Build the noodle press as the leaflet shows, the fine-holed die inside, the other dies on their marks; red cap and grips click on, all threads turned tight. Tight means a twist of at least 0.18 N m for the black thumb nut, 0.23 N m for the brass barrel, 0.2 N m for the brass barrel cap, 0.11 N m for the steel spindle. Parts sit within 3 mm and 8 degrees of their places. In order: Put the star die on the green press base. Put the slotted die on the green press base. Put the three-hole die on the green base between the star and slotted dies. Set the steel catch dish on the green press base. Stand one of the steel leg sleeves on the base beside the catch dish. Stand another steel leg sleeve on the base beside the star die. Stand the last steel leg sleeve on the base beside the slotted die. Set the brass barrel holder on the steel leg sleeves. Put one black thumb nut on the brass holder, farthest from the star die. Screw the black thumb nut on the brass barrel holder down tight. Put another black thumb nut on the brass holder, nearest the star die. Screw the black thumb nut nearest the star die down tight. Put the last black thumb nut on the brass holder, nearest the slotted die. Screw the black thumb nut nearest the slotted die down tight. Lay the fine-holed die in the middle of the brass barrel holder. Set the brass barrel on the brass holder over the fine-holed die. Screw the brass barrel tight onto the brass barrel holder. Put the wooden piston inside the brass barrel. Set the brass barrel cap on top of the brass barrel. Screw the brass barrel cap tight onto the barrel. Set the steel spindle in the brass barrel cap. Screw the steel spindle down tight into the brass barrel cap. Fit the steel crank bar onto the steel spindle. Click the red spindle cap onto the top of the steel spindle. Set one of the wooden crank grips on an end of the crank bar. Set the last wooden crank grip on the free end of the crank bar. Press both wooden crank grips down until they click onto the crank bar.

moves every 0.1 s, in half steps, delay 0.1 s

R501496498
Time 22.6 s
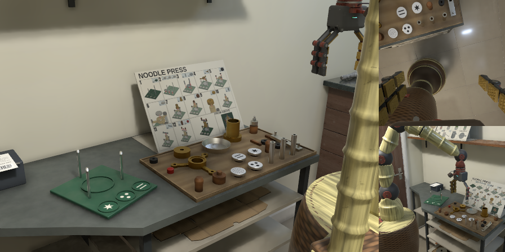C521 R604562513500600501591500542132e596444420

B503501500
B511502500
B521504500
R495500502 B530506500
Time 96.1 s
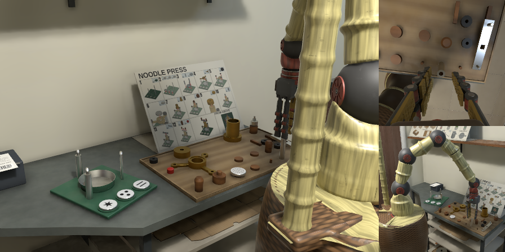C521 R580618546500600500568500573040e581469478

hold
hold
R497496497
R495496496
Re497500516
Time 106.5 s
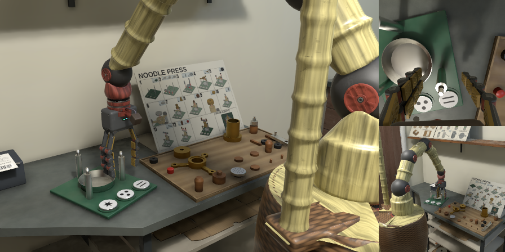C521 R450631503499600500570501572078e511487461

R503480499
R503454499
R516432497
R539428490
R574442488501498498500
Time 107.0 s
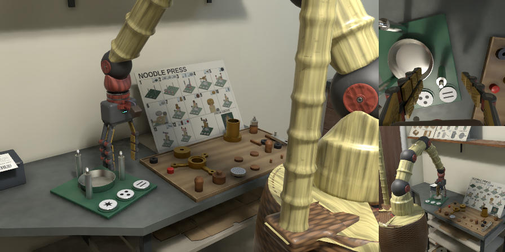C521 R451624503499600500570501572078e514482459

R607464484
R628488498
R629500524500498500500
R623506555
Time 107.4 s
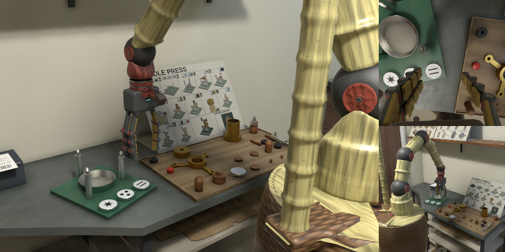C521 R470616501499600501569500573078e527471456

R610508578499498497500
R596510590499498497500
R583512590501498498500
R572510580503498499500
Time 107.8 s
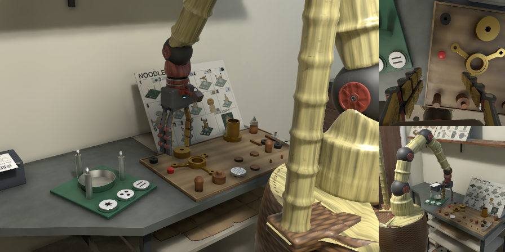C521 R493618515499600500568501574078e538469463

R560508565503498499500
R544512549
R529516533
R516514516
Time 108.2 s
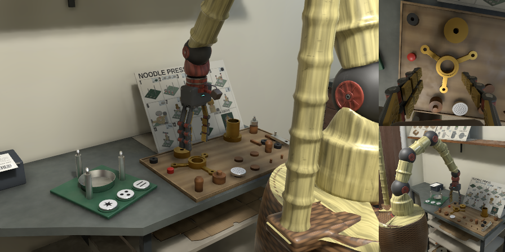C521 R505621529499600500567500574078e543472471

R507506505
R502498501
hold
hold
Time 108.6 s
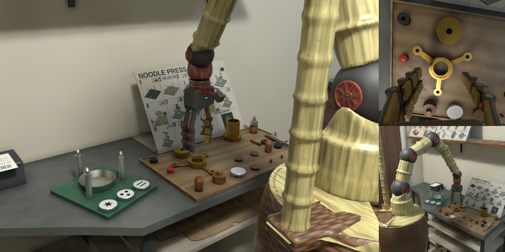C521 R507623531500600500567500574078e543474473

R501520498
R499542497
R499556497
R501550498
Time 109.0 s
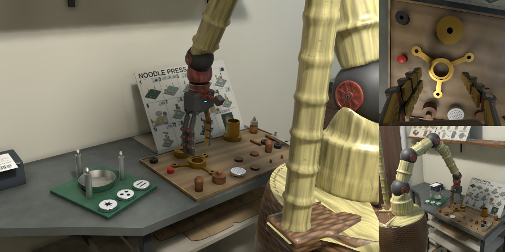C521 R507628531500600501567500574078e542477475

R503538497
R503522497
R503508499
hold
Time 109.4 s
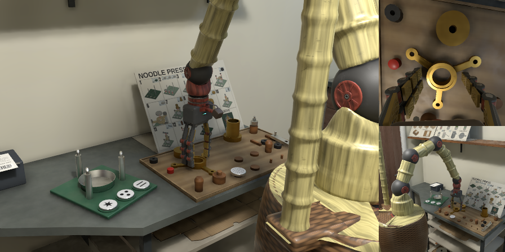C521 R507636531500600501567500574078e539482479

hold
hold
R502496501500500500460
R502496501500500500460
R503496499500500500460
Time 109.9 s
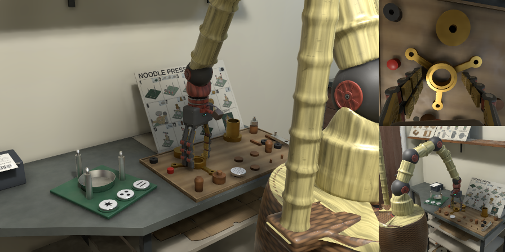C521 R507637531500600501567500574078e539482479

hold
hold
R503496499500498500460
R503496499500500500460
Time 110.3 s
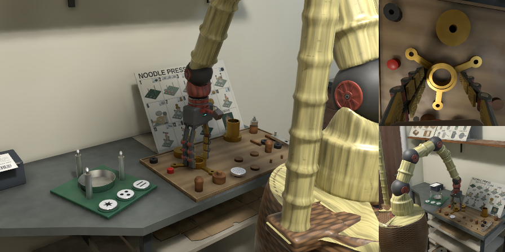C521 R507637531500600501567499574065e539482479

R502498501500500500460
R502498501500500500490
R502498501500500500490
R502498501500500500490
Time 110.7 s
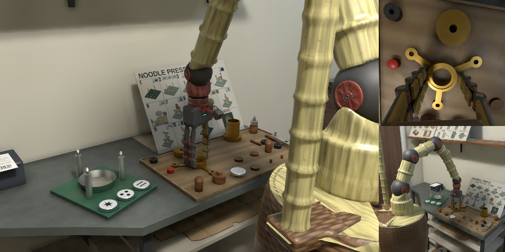C521 R507637531500600500567499575059e539482479

hold
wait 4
R499470497501504503500
R489442494501510503500
R458420479502518501500
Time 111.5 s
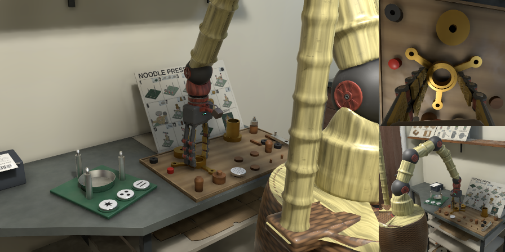C521 R506634531500600501568500573059e539482478

R425416459500526500500
R396426445498530499500
R382438442498532499500
R377448440500532500500
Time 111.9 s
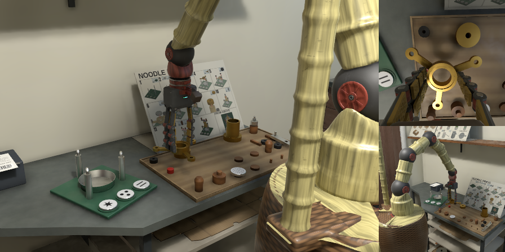C521 R490619522500600501580499560059e536473468

R377450440499532502500
R377448439499532502500
R379448439499532502500
R379452439501532503500
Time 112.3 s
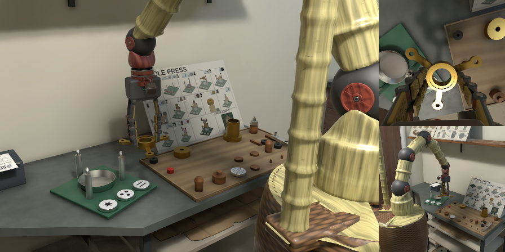C521 R464610510501600500592499540059e526472460

R383458441501530504500
R396470447499528502500
R411482457499524502500
R439506468499518502500
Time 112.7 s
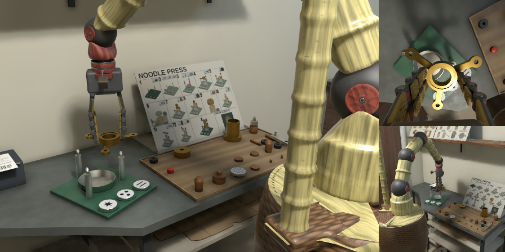C521 R441604499501600501598499519059e516474453

R462522481499514504500
R486530491499510502500
R499526497
R505514498
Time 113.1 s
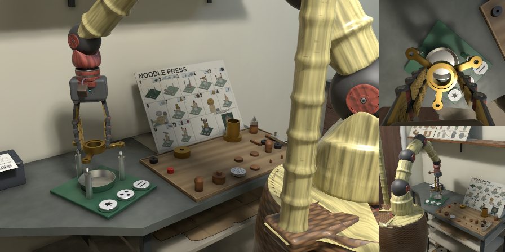C521 R433609495500600500599500510059e510480452

hold
hold
hold
R503500499
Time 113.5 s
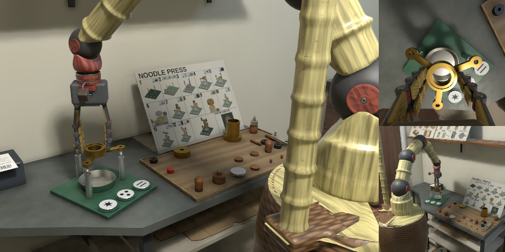C521 R433611495500600500599500510059e509481453

R503504497500502500500
R503506497
R503504497
R503506499
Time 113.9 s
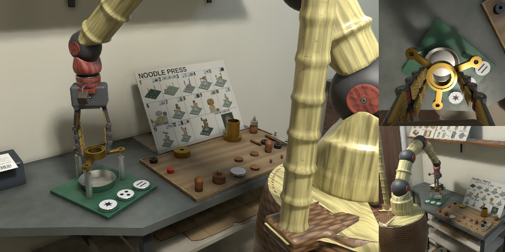C521 R433613495500600500600500510059e509482453

R503508499
hold
hold
hold
